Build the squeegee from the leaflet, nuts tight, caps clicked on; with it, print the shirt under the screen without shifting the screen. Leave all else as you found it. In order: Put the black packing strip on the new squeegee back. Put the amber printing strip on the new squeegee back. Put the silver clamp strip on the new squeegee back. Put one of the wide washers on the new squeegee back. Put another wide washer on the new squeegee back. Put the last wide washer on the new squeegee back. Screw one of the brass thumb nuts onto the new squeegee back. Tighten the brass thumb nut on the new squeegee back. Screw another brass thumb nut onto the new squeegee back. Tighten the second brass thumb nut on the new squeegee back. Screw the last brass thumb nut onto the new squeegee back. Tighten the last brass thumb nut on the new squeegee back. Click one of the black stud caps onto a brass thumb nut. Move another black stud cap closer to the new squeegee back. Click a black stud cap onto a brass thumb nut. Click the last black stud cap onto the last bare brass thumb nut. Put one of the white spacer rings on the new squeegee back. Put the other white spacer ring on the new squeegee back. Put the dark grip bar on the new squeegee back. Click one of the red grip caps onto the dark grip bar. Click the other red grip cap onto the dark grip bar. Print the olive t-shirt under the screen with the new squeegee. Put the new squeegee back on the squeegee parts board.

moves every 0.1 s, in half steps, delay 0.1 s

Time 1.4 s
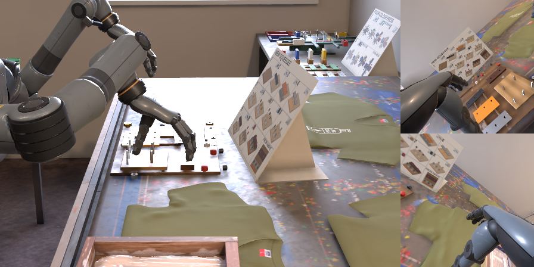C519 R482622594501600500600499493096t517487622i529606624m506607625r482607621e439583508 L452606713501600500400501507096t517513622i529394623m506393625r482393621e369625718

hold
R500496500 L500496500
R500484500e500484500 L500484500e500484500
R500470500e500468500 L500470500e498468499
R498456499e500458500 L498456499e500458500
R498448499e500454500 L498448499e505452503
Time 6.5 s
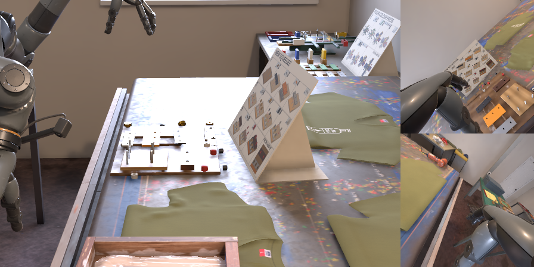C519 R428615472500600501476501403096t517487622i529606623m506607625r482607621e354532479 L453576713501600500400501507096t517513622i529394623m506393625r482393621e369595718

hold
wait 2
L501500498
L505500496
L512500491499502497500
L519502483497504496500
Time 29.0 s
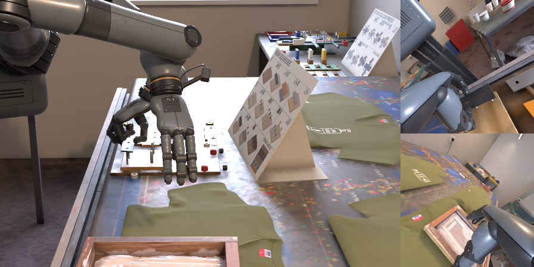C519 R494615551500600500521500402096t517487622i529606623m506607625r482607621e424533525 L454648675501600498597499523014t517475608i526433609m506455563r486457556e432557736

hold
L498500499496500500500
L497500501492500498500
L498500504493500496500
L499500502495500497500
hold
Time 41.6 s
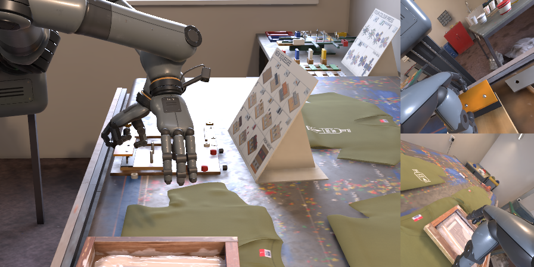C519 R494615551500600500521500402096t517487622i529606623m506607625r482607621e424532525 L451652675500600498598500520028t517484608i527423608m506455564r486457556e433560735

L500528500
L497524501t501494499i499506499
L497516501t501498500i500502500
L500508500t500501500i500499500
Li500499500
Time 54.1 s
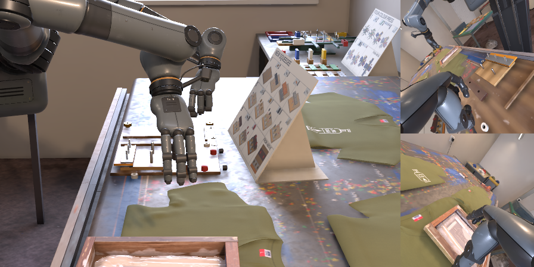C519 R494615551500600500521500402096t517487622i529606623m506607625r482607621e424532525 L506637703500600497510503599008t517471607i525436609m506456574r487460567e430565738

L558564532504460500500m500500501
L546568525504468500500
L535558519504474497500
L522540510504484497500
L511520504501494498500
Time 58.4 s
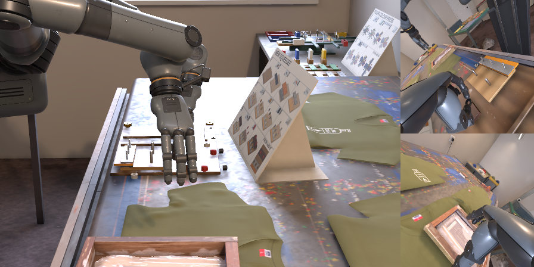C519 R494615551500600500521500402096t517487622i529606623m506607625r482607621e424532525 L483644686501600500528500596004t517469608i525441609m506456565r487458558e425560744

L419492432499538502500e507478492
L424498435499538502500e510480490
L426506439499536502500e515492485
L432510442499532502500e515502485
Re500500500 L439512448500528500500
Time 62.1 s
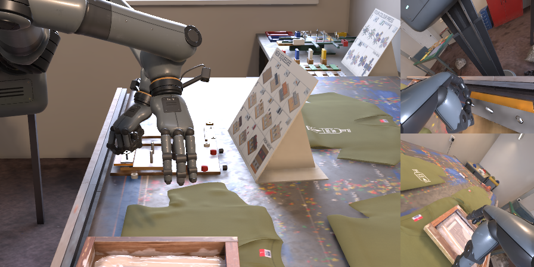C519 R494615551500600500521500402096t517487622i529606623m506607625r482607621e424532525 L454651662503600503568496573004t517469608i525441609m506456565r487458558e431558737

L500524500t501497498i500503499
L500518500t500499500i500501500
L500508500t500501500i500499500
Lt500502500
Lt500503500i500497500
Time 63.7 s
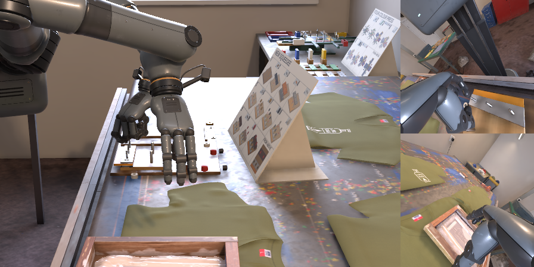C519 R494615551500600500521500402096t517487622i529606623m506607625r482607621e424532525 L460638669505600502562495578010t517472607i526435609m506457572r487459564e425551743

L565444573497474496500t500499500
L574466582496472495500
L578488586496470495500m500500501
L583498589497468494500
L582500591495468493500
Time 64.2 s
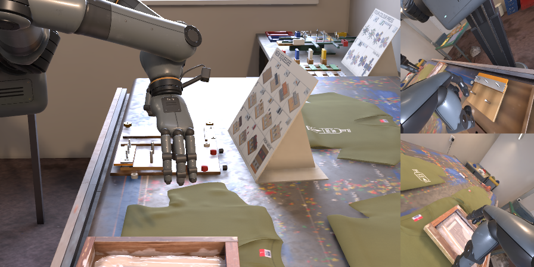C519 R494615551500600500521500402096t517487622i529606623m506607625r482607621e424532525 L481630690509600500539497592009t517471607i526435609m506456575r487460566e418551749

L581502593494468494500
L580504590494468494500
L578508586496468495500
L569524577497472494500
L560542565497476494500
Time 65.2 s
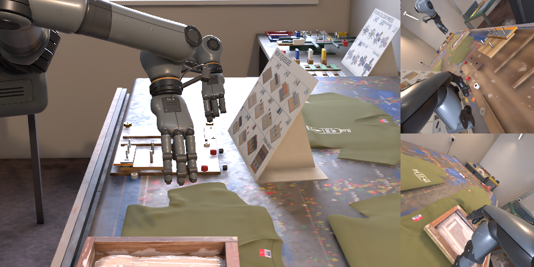C519 R494615551500600500521500402096t517487622i529606623m506607625r482607621e424532525 L513648725516599496496505600009t517471607i526435609m506456575r487460566e427575740

L510520508
L504506502
hold
hold
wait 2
L500500500
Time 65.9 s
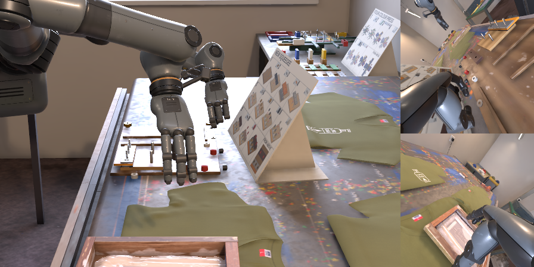C519 R494615551500600500521500402096t517487622i529606623m506607625r482607621e424532525 L515651726517598496494505600009t517471607i526435609m506456575r487460566e428578738

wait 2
L496508500
L494516499
L489526499
L488532498
L492532498
L499524497
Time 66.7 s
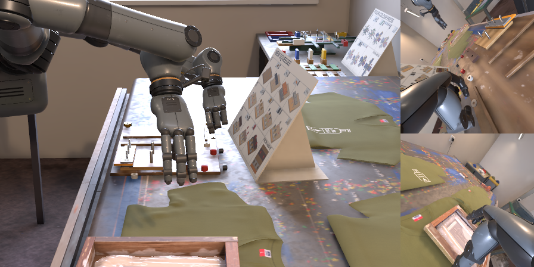C519 R494615551500600500521500402096t517487622i529606623m506607625r482607621e424532525 L513657726517598496494505600009t517471607i526435609m506456575r487460566e427581738

L503516499
L501510498t501498500i500503500
L500504500t500496500i499505500
hold
Li500505500
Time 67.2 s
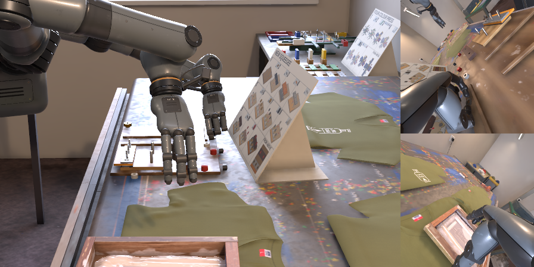C519 R494615551500600500521500402096t517487622i529606623m506607625r482607621e424532525 L513660726517598496494505600005t517469607i525439609m506456575r487460566e428583737

Li499505500
Lt501502499i500501499
Lt501499498i500503498m500500497r500500497
Lt501498498i500502498
Lt501496499i500503499m500500497r500500497
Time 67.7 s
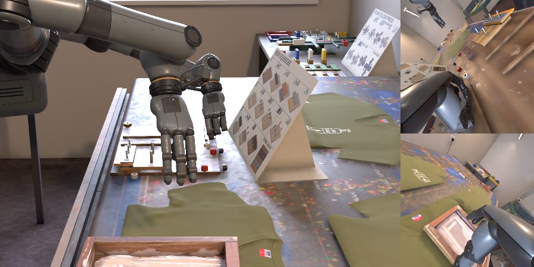C519 R494615551500600500521500402096t517487622i529606623m506607625r482607621e424532525 L513660726517598496494505600004t517470607i525441608m506456573r487460565e428584737

Lm500500497r500500497
Lt500496499m500500497r500500497
Li500504499m500500497r500500497
hold
Lm500500497r500499498
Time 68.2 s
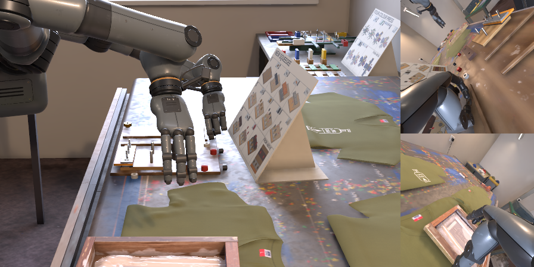C519 R494615551500600500521500402096t517487622i529606623m506607625r482607621e424532525 L513660726517598496494505600004t517469607i525441609m506456569r487460560e428583737

L500500500
L500496500
L494484494500504500500m500499498r500499499
L486472488502510501500e493462521
L468462471502520501500
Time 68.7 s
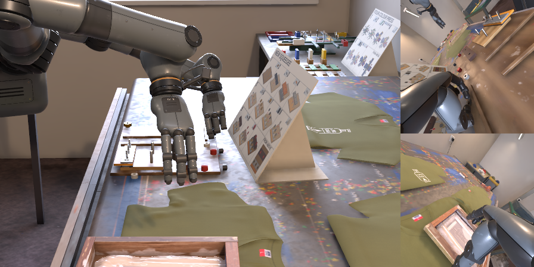C519 R494615551500600500521500402096t517487622i529606623m506607625r482607621e424532525 L512658725517599496497505600004t517469607i525442609m506456565r487458559e427579739

L451458457501532503500
L437458445501542503500
L433460440500546504500
L428466435500548504500
L427474434500548504500
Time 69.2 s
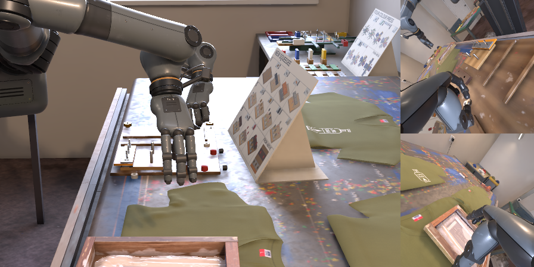C519 R494615551500600500521500402096t517487622i529606623m506607625r482607621e424532525 L497647712513599493529503596004t517469607i525442609m506455565r487458558e423566746

L424480431500550504500
L424486431498550504500
L423490432499550502500
L427492434497550501500
L430498436496548503500e513484489
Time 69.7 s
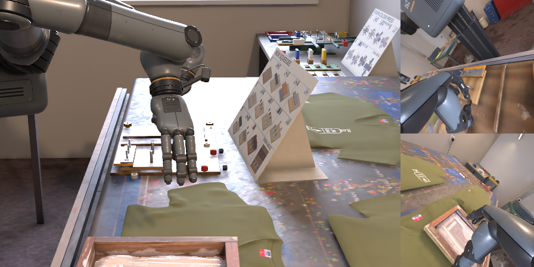C519 R494615551500600500521500402096t517487622i529606623m506607625r482607621e424532525 L476643694508599489569503573004t517469607i525442609m506455565r487458558e422560747

L434502438496544503500
L436508442497542501500
L440510447498540499500
L448510453497536501500
L457508462496528500500
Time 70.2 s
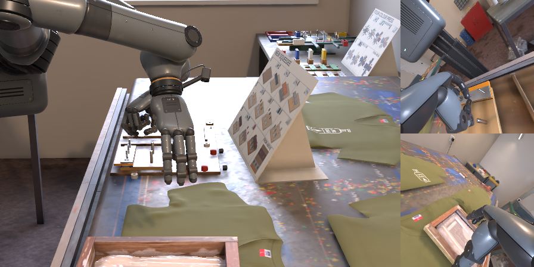C519 R494615551500600500521500402096t517487622i529606623m506607625r482607621e424532525 L459645679503599484592504540004t517469607i525442609m506455565r487458558e426559743

L472506476497518501500
L486502488
L496500495500502500500
hold
hold
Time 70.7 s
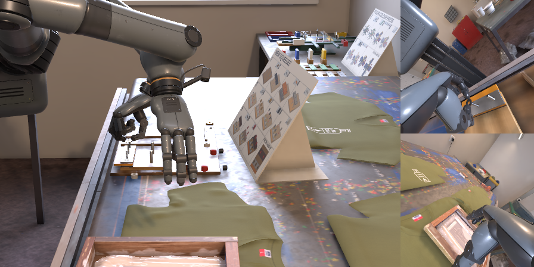C519 R494615551500600500521500402096t517487622i529606623m506607625r482607621e424532525 L453646674501599483595504529004t517469607i525442609m506455565r487458558e427559742

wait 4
L498504499499500502500
L498508499500500504500
L498508499
L500506500501500503500
hold
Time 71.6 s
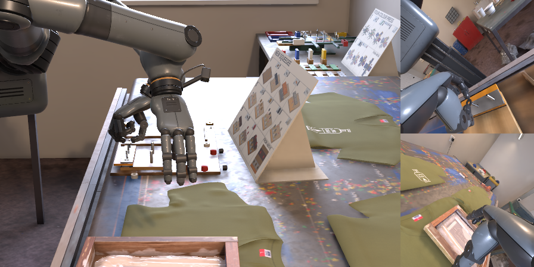C519 R494615551500600500521500402096t517487622i529606623m506607625r482607621e424532525 L453647674499598483595506529004t517469607i525442609m506455565r487458558e428561741

L497502501
Li500504497
L500500500
hold
hold
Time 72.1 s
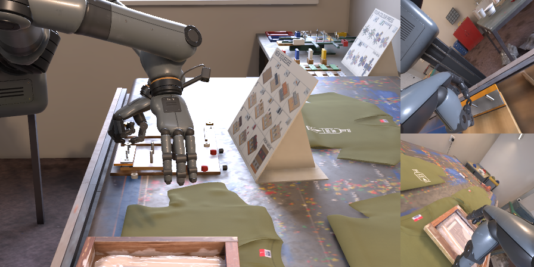C519 R494615551500600500521500402096t517487622i529606623m506607625r482607621e424532525 L453647674498599483595507529005t517470607i525442609m506455565r487458558e428561741

hold
hold
L500502500501500498500
L500506500
L498506499501500498500
L500506500
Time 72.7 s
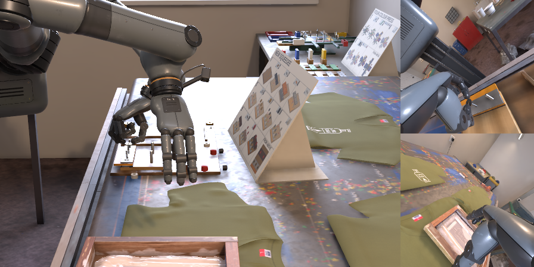C519 R494615551500600500521500402096t517487622i529606623m506607625r482607621e424532525 L453648674499599483595506529005t517470607i525442609m506455565r487458558e428561741

hold
L500502500
hold
hold
hold
L500506500
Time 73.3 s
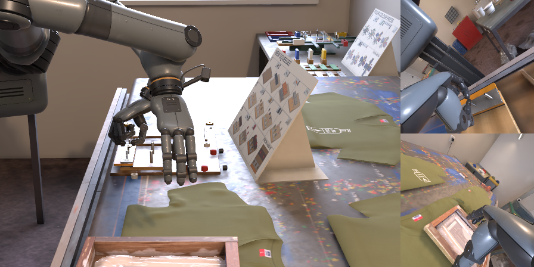C519 R494615551500600500521500402096t517487622i529606623m506607625r482607621e424532525 L453649674499599484595506529005t517470607i525442609m506455565r487458558e428561741

L500512500
L500520500
L500524500t501497499i500503498
L500518500t500499500i500501500
L500510500t500501500i500499500
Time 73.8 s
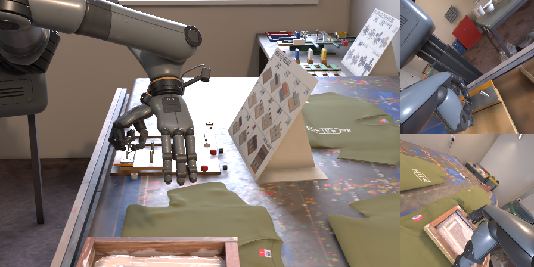C519 R494615551500600500521500402096t517487622i529606623m506607625r482607621e424532525 L453653674499599484595506530005t517470607i525442608m506455565r487458558e429564740

Lt500502500i500498500
Lt500503500i500497500
Lt500504500i500496500m500500501
hold
hold
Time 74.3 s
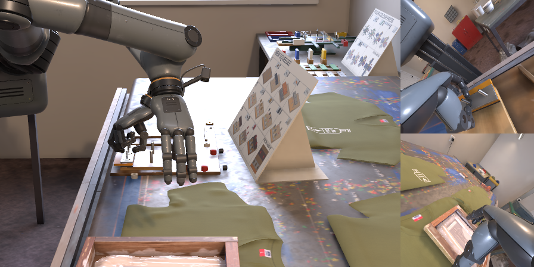C519 R494615551500600500521500402096t517487622i529606623m506607625r482607621e424532525 L453654674499599484595506529010t517473607i525438609m506455565r487458558e429564740

L499496502t500499500i500499500m500501503r500501503
L499492502i500499500m500501505r500501505
L503482504500502500500m500501507r500501506
L508472511501506498500t501499500m500500506r500500506
L523466533503516495500m500500504r500501504
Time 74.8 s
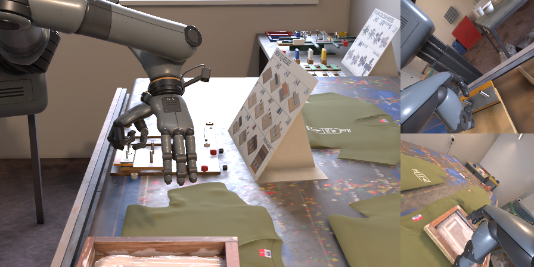C519 R494615551500600500521500402096t517487622i529606623m506607625r482607621e424532525 L454650675500599484596505528009t517472607i525436609m506456573r487459565e429562740

L539466558507526492500m500500502
L554468580508534490500m500500501
L562474594510540490500e509468487
L565482598512542491500e511468483
L567488599512544491500
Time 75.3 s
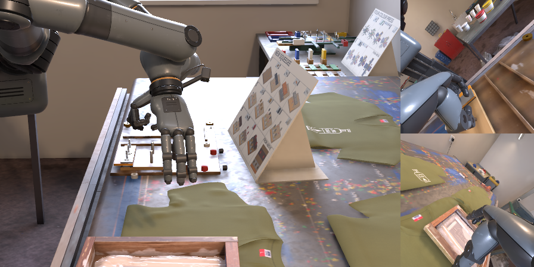C519 R494615551500600500521500402096t517487622i529606623m506607625r482607621e424532525 L469643696504599490600495496009t518472607i525436609m506456575r487460567e430554739

L568494600514546492500
L568498600515546490500
L568502600515544490500
L565508598516542493500
L560516590515540494500
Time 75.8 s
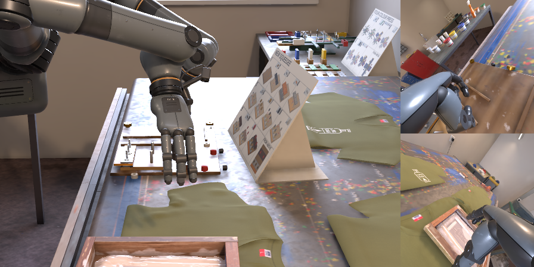C519 R494615551500600500521500402096t517487622i529606623m506607625r482607621e424532525 L487642722510600499590491456009t518472607i525436609m506456575r487460567e433553734

L555524583515538494500
L552532579513536493500
L550536575512534495500
L545534568511530497500
L538530555511524497500
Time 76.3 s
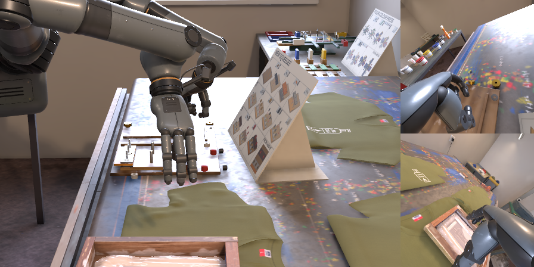C519 R494615551500600500521500402096t517487622i529606623m506607625r482607621e424532525 L502650742513599505571494430009t518472607i525436609m506456575r487460567e437560730

L525520537508516498500
L511510517504510497500
L503504506
hold
hold
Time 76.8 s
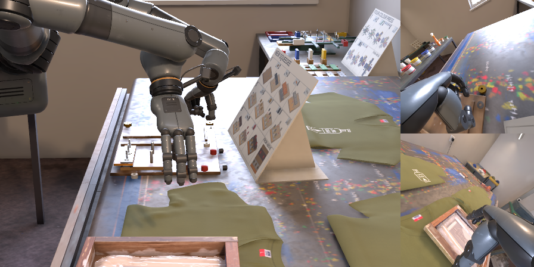C519 R493615551500600500521500402096t517487622i529606623m506607625r482607621e424532525 L505653748515599507565495424009t518472607i525436609m506456575r487460567e438562728

L501500498
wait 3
L504506502
L509512505
L517522507
L520528509
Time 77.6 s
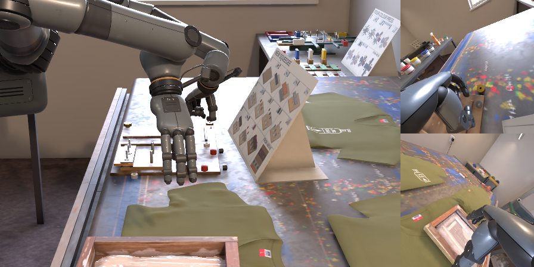C519 R494615551500600500521500402096t517487622i529606623m506607625r482607621e424532525 L507654748515599507565495424009t518472607i525436609m506456575r487460567e439566726

L515528506
L507524504
L502516501
L502508501t500498500i500502500
L500504500t500495500i500504500
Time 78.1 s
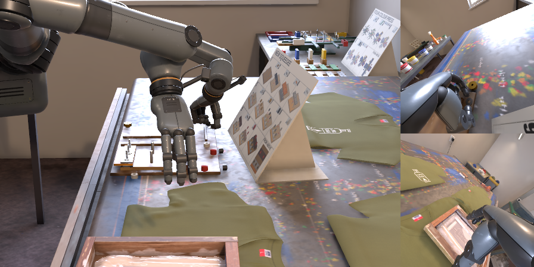C519 R494615551500600500521500402096t517487622i529606623m506607625r482607621e424532525 L510660749515599507565495424009t518472607i525436609m506456575r487460567e440573722

Li500504500
Li500504500
Li500504500
Lt500501499i500502499
Lt501499498i500503498m500500497r500500497
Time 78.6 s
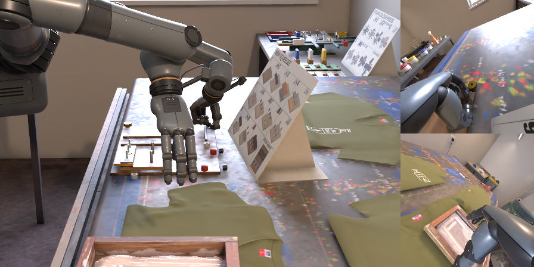C519 R494615551500600500521500402096t517487622i529606623m506607625r482607621e424532525 L510661750516599507565495424003t517468608i525441609m506456575r487460567e440573722

hold
Lt501496499i500504499m500500497r500500497
Lm500500497r500500497
Lm500500497r500500497
Lm500500497r500500497
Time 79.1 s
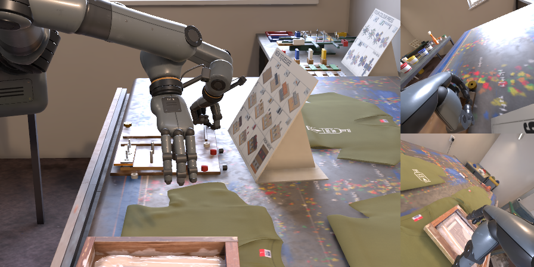C519 R494615551500600500521500402096t517487622i529606623m506607625r482607621e424532525 L510661749516599507565495424004t517469607i525441609m506456570r487460563e440573722

Lm500500497r500500497
hold
L500498500m500500497r500499498
L498494499
L493482492500498500500
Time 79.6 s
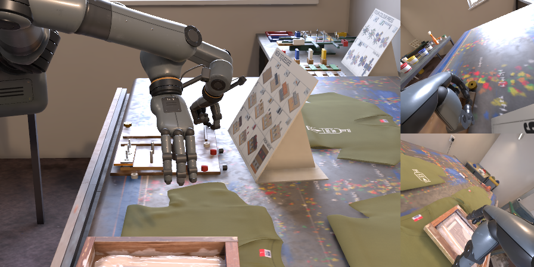C519 R494615551500600500521500402096t517487622i529606623m506607625r482607621e424532525 L510660749515599507565495424004t517469608i525441609m506456566r487460559e440573722

L483470481500494500500m500499499r500498499
L468460462500488500500
L451458443500484500500
L438456429499480502500e485434524
L433460422499478502500
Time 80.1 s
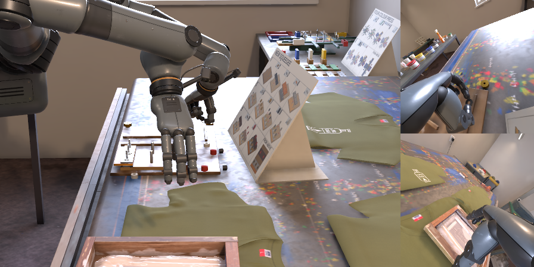C519 R494615551500600500521500402096t517487622i529606623m506607625r482607621e424532525 L501652740515598509572495431004t517469608i525441609m506455565r486457557e437558729

L433468419499478502500
L431476418499476502500
L431482418499476502500
L430486416498476504500
L430490416498476504500
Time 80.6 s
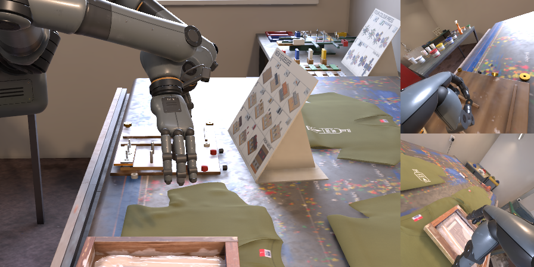C519 R494615551500600500521500402096t517487622i529606623m506607625r482607621e424532525 L482644719513598512585495447004t517469608i525441609m506455565r486457557e434549732

L431492418501476503500
L433498422502478501500e504494493
L439504425500480500500e509500489
L441510429499480502500e507504492
L444512432499480502500
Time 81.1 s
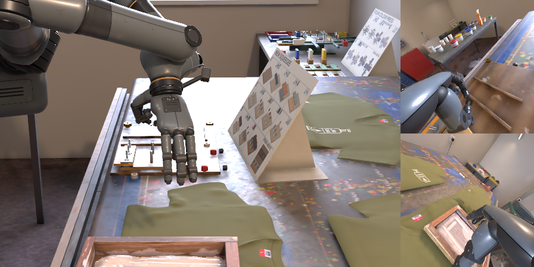C519 R494615551500600500521500402096t517487622i529606623m506607625r482607621e424532525 L464643698510598515593495465004t517469608i525441609m506455565r486457557e435548731

L449510440499482502500
L457508449498486499500
L473506467498492499500
L486504483499496502500
hold
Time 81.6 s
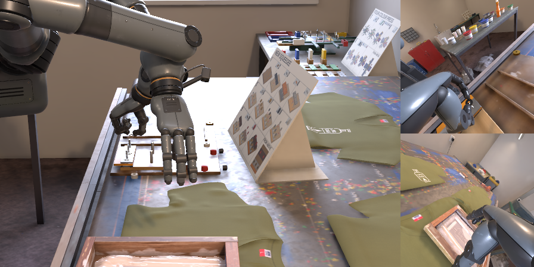C519 R494615551500600500521500402096t517487622i529606623m506607625r482607621e424532525 L453646686509598516597495476004t517469608i525441609m506455565r486457557e437550729

hold
hold
hold
hold
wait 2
L497504501498500499500
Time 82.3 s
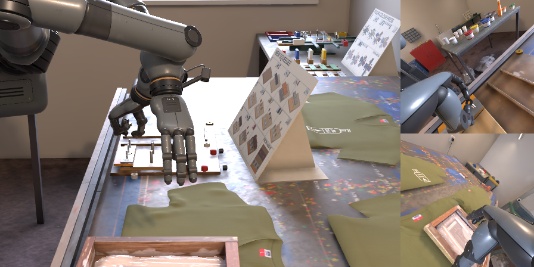C519 R494615551500600500521500402096t517487622i529606623m506607625r482607621e424532525 L453646685508599515597496477004t517469608i525441609m506455565r486457557e437551729

L496506500
L496508500498500499500
L497508501
hold
hold
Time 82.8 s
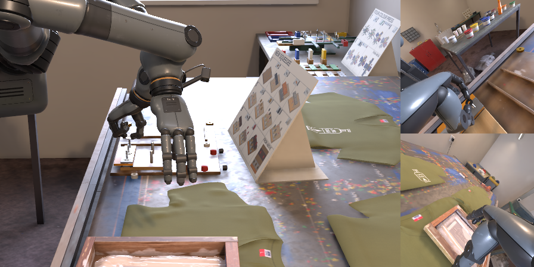C519 R494615551500600500521500402096t517487622i529606623m506607625r482607621e424532525 L452648685508599514597495477004t517469608i525441609m506455565r486457557e436551729

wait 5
L501502503501500503500
hold
L500506500
L500506500
L500506500
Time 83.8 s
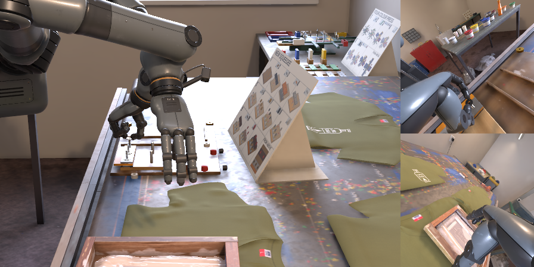C519 R494615551500600500521500402096t517487622i529606623m506607625r482607621e424532525 L452649686507599514597496477004t517469608i525441609m506455565r486457557e437552729

hold
hold
hold
L500506500
L500514500
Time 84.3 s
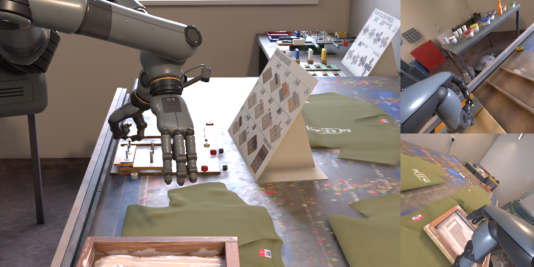C519 R494615551500600500521500402096t517487622i529606623m506607625r482607621e424532525 L452649686507599514597496477004t517469608i525441609m506455565r486457557e437553729

L499522502
L499522502t501497499i500503498
L500516500t500499500i500501500
L498510499t500501500i500499500
Lt500502500i500498500
